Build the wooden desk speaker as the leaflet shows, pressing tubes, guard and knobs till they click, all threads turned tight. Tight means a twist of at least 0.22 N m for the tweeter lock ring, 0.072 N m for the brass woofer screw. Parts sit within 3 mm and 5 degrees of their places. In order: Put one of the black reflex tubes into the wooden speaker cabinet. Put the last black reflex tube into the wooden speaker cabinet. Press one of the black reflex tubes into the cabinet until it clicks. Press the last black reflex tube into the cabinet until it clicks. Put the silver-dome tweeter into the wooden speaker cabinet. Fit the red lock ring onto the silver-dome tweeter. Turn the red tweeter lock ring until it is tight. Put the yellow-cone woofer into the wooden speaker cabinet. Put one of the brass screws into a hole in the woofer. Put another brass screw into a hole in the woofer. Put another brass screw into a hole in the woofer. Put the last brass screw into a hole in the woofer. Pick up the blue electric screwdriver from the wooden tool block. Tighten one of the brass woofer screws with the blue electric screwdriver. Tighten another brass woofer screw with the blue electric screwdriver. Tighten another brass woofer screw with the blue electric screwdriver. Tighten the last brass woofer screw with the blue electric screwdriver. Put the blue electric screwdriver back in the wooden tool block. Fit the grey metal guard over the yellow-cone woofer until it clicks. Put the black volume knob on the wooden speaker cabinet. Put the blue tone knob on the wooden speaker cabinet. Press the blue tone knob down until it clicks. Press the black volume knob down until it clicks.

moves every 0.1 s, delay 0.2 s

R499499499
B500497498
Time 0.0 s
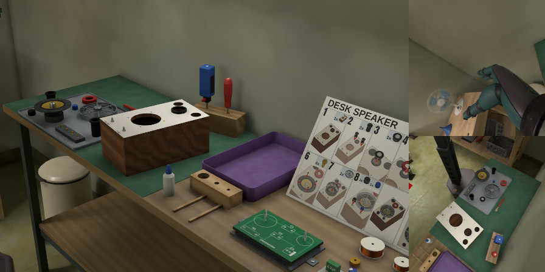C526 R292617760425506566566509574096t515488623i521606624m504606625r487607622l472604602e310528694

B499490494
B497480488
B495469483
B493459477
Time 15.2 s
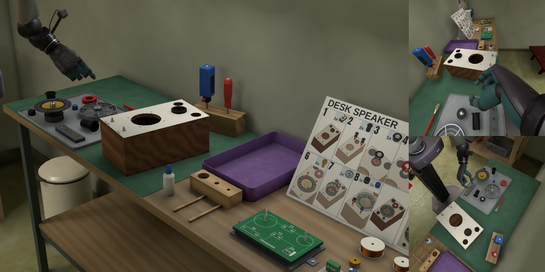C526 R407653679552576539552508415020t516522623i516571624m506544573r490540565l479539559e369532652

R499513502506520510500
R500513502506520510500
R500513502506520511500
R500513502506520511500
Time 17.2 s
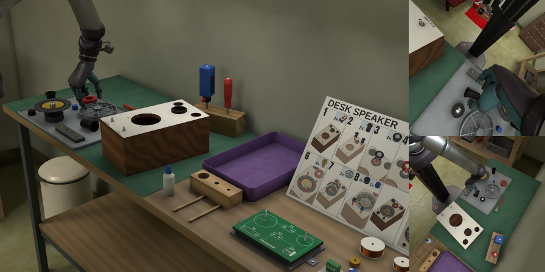C526 R406678683521595521434530431032t515514624i515579625m506544574r490540566l478539560e403554638

R501514501511489518500e526542468
R502514500511490518500e523544470
R502515500511490518500e518543477
R502514500510490517500e514542482
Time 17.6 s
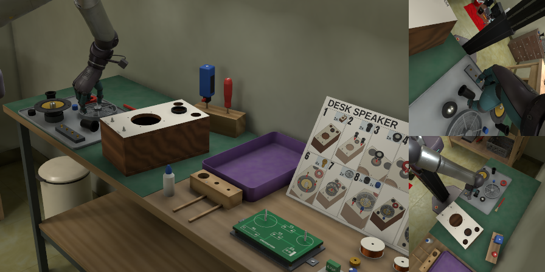C526 R406683684497594534438525426032t515514624i515579625m506544574r490540566l478539560e414567626

R501513501510490515500e510538489
R501511501508492512500e507533490
R501508500506494509500e505528492
R500504500503497506500
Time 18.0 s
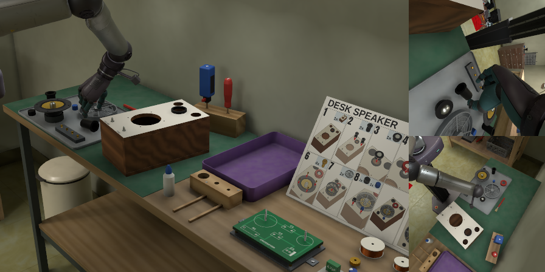C526 R406688685472586543442521421032t515514624i515579625m506544574r490540566l478539560e419581619

hold
hold
hold
hold
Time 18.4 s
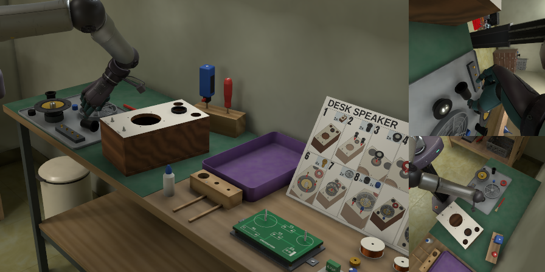C526 R405690685463581546445520419032t515514624i515579625m506544574r490540566l478539560e421589617

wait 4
R499500500
hold
hold
R497510502
R496520504500499500500
R494526505
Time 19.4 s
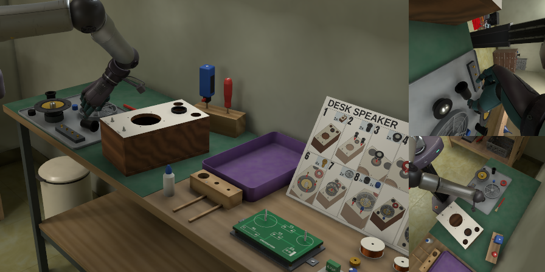C526 R405690685463581546445520419032t515514624i515579625m506544574r490540566l478539560e421589617

R495524505
R495520504
R496517503
R497511502
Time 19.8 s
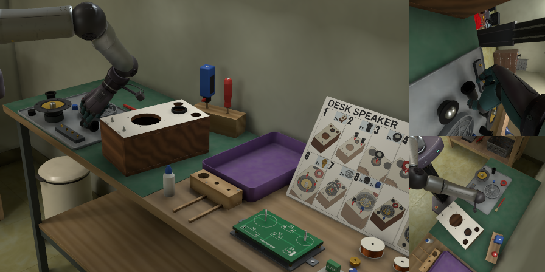C526 R404699687462581546445520419032t515514624i515579625m506544574r490540566l478539560e421595620

R498505501
hold
hold
hold
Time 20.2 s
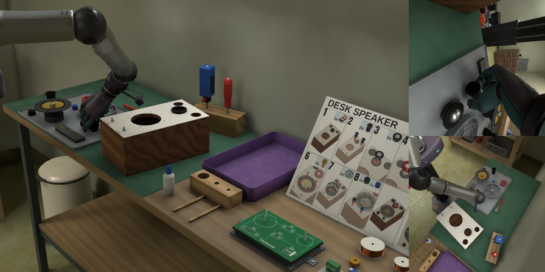C526 R403702688462581545445520419032t515514624i515579625m506544574r490540566l478539560e420598622

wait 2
Rt499506500i500495500
hold
Rt500505500i500495500
Rt500504500i500495500
Rt500504500i500495500
Ri500495500
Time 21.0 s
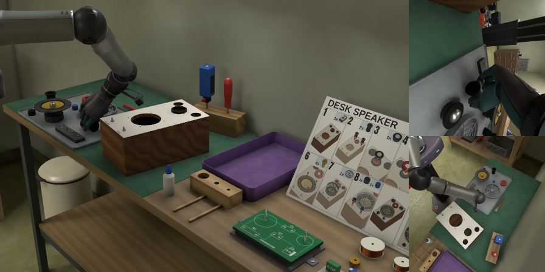C526 R403702688462581546445520419024t515520624i515574625m506544574r490540566l478539560e420598622

Rt500504500i500495500
Rt500504500i500495500
Rt500499500i500495500
Rt501505499i501494499m500500499r500500499
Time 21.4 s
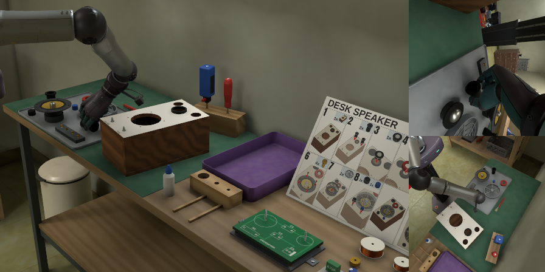C526 R403702688462581546445520419018t515523624i515569625m506543574r490540566l478539560e420598622

Rt501512497i502488496m500500497r500500497l501500497
Rt502519495i503485495
R500494499i502485495m500500497r500500497
R500484499t501519496m500500497r500500497l501500498
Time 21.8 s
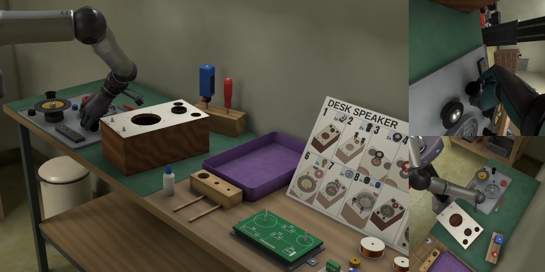C526 R403702688462581546445520419017t515523624i515567626m506543574r490540566l478539559e420598622

R500470499499499496500t501518496m500500497l501501498
R500458499497497491500m500500497r500500497l501500498
R503449498495495486500m500500497r500500497l500500498
R508444496493493483500
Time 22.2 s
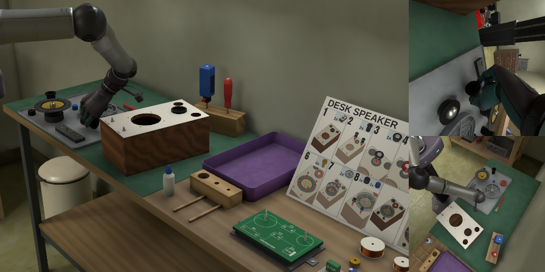C526 R403698688463581545446521419015t515525624i516566625m506544569r490540561l479540556e420594621

R516443493493493481500m500500497r500501497l500500498
R524446489492493480500
R531452486492493479500
R538458483492493479500m500501498r499501499l500501499
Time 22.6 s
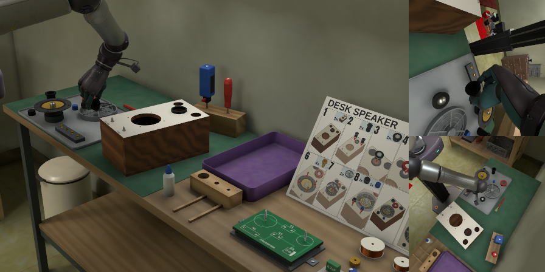C526 R407680687477590537456524414015t515525624i515566625m506544566r490540559l479540553e417574622

R543465481492493479500
R547472479492493479500
R549478478492493479500r500501499l500501499
R551483477492493479500
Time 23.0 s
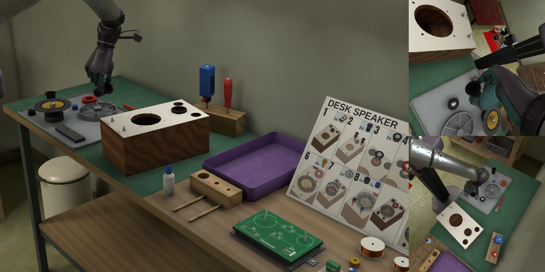C526 R420664681498596527470526408016t515525624i515566625m506545563r490541557l479540552e411558623

R553487477492493479500
R553491477492493479500
R553495477492493479500
R553497476492493479500
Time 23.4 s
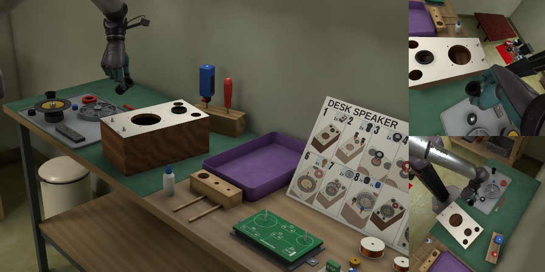C526 R439658673520596519484522404016t515525624i515566625m506545563r490542556l478541551e407551624

R554498476492493478500
R554498476492493478500
R554499476492493478500
R553501475492493479500
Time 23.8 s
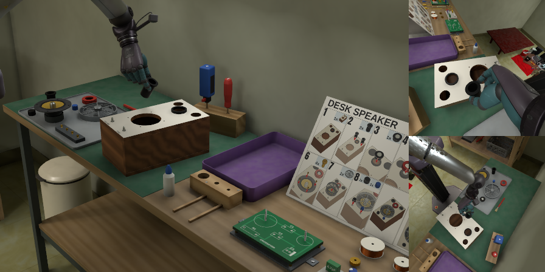C526 R459656665542590513498515401016t515525624i515566625m506545563r490542556l478541551e406551626

R551504476493493479500
R548508478493493480500
R539514482494494483500
R526519487496496488500
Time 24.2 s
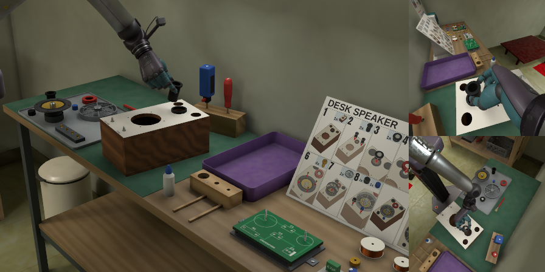C526 R479656657563577509509505400016t515525624i515566625m506545563r490542556l478541551e407554629

R513518493498497493500
R504512497499499496500
hold
hold
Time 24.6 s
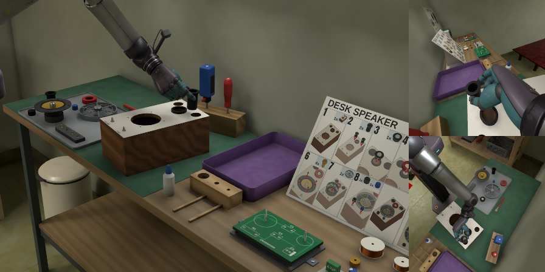C526 R491661652574567509515497401016t515525624i515566625m506545563r490542556l478541551e410562632

hold
hold
R499499499
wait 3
R502503498501500498500
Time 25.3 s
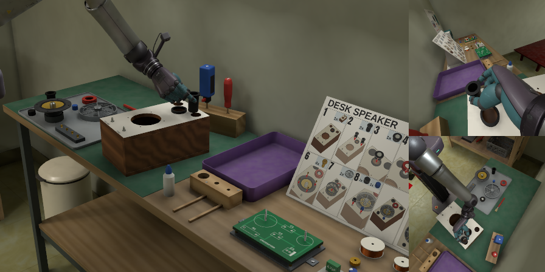C526 R491662652575565509515496401016t515525624i515566625m506545563r490542556l478541551e410563633

R505506498501500496500
hold
R502502499
hold
hold
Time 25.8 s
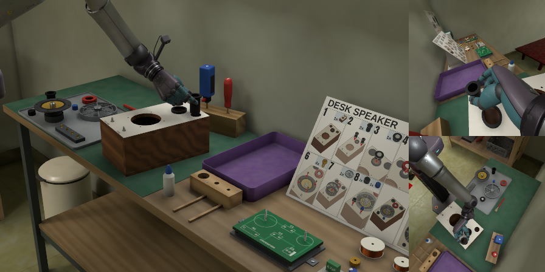C526 R493664652577563510515497401016t515525624i515566625m506545563r490542556l478541551e411566633

hold
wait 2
R500501499
R500502499
R500504499
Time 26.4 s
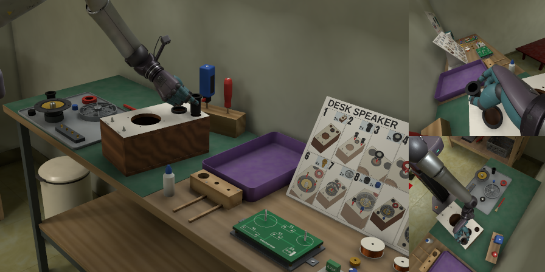C526 R493664651577563510515497401016t515525624i515566625m506545563r490542556l478541551e411566633

R499504499
R499505500
R499504500
R499503500
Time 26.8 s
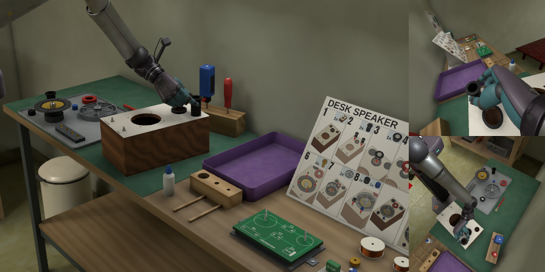C526 R493665651577563510515497401016t515525624i515566625m506545563r490542556l478541551e411567634

hold
hold
hold
hold
hold
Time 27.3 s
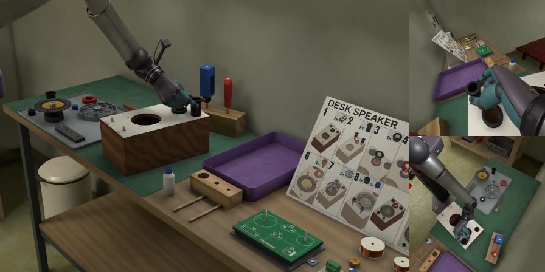C526 R493667651577563510515497401016t515525624i515566625m506545563r490542556l478541551e412568634

hold
R500507499t502518495i502485496r500501500
R500515499
R499519499
R499517500
R499510500
hold
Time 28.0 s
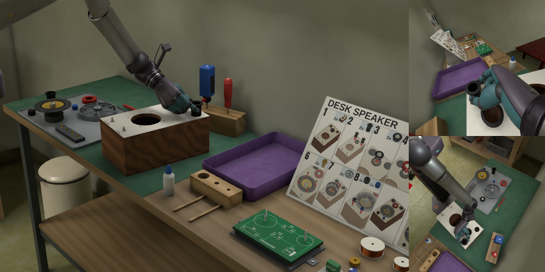C526 R493671651577563509515497401016t515525624i515567625m506545563r490543556l478541551e413571635

hold
Rt501513497i501488497
Rt500504499i500496499
Rt500499500i500501500
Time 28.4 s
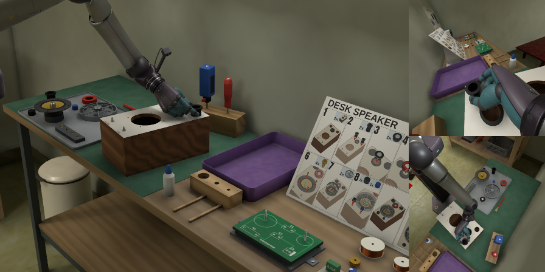C526 R493673651577563510515497401015t515525624i515567625m506545563r490543556l478541551e413573635

Rt500497500i501503500
Rt500495500i501504500
Rt499486500i500514500m500499505r500499502l500500503
Rt499484500i500512500m500498507r500498506l500498504
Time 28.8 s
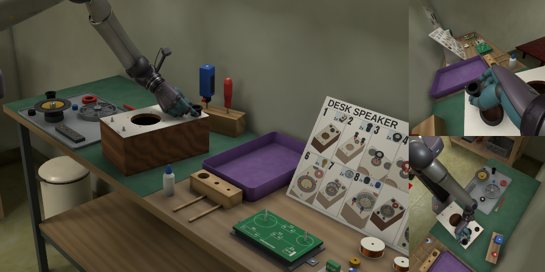C526 R493673651577563510515497401018t516524624i515569625m506545563r490543556l478541551e413573635

Rt499485500m500498508r500499505l500498508
Rt499491499i500502500m500500506r500499503
Rm500501504r500500502l500499506
Rr500500502l500500506
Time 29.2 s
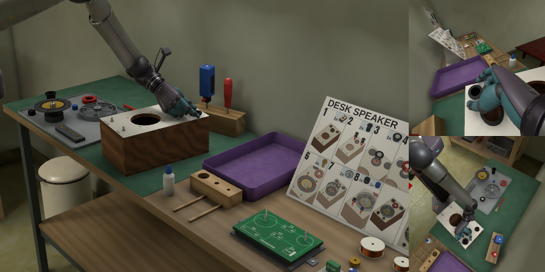C526 R493673652577563509515497401038t516509624i515582625m506543570r490541561l478540555e413573635

Rt500503501r500500502l501500506
Rt500506501m500500501r500500502l500501505
Rt500506501r500500502l500501503
Rt500504500l500501501
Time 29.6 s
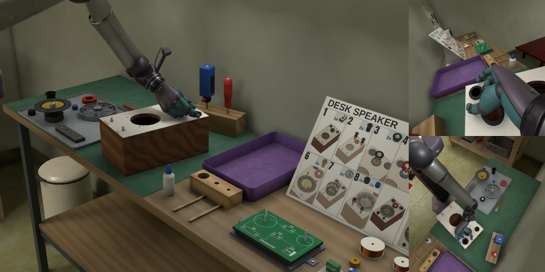C526 R493673652577563509515497401043t515505623i515582626m506544573r490541563l479538561e413573635

Rt500502500r500499501
R500501498l499501500
Rl499501500
R499499499l499501499
R495487501500499499500
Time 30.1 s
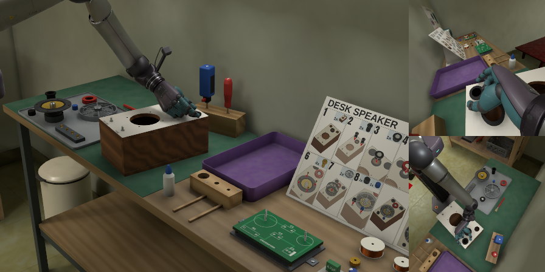C526 R493673652577563509515497401036t515511624i515582626m506543574r490540566l479539563e413573635

R489476505500498499500
R474474515500496500500l500500499
R458482524500495501500
R447493531500494501500l500500499
R443500532500494501500l500500499
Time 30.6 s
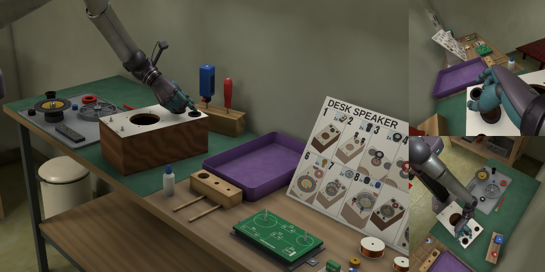C526 R490667653577563511517497401036t515512624i515582626m506543574r490540566l478540562e411567635

R443504533500493501500
R444505532499493501500l501499498
R444505532499494502500
R443506533500494502500
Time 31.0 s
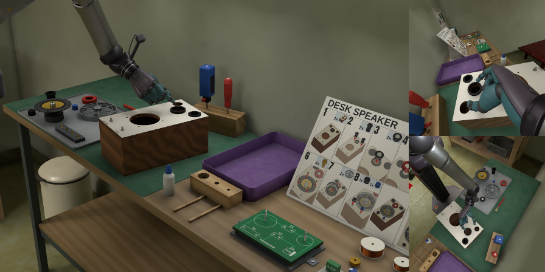C526 R470666665575564517524497403036t515512624i515582626m506543574r490540566l478540561e406561641

R443506533500494502500
R443506533500493502500
R444505532500493502500
R444505532500494502500
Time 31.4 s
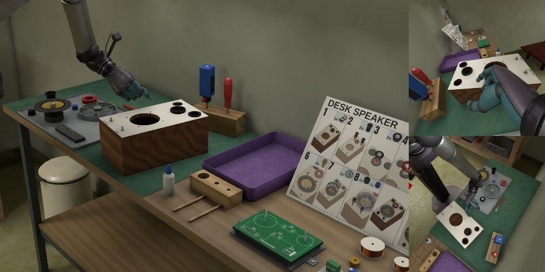C526 R453668675572566521531497405036t515512624i515582626m506543574r490540566l479539559e400561650

R444505532499494501500
R444506533499494501500e483510526
R444506532500493502500
R444506532500493502500
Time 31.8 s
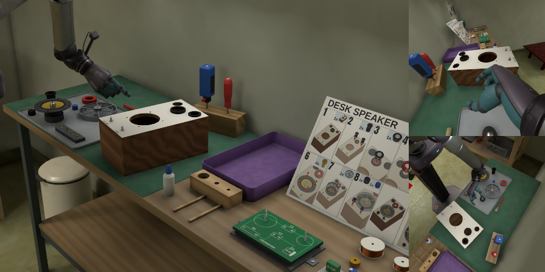C526 R433670687569567527538497408036t515512624i515582626m506543574r490540566l479539559e394562659

R444505532500493502500
R444505532500494501500
R444505532500494502500
R445505532500494502500
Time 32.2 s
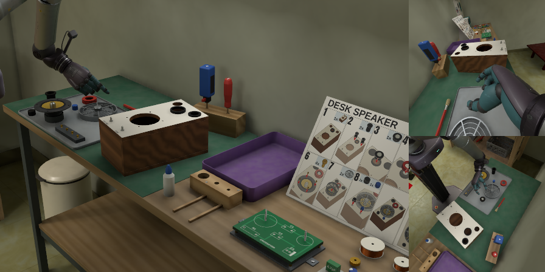C526 R410673701565569532547497412036t515512624i515582626m506543574r490540566l479539559e387566668

R445506532500493502500
R445506532500493501500
R444506532500493501500
R444505532500494502500
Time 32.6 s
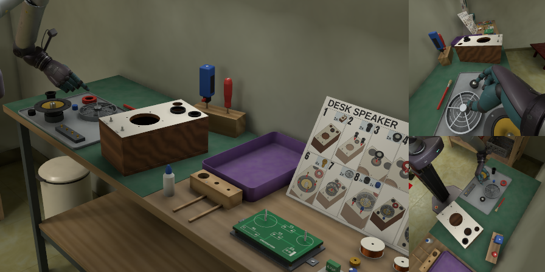C526 R390675713561570537553498415036t515512624i515582626m506543574r490540566l479539559e377571677

R444505532500494502500
R445506532500493502500
R448509530500493502500
R452512527500494502500
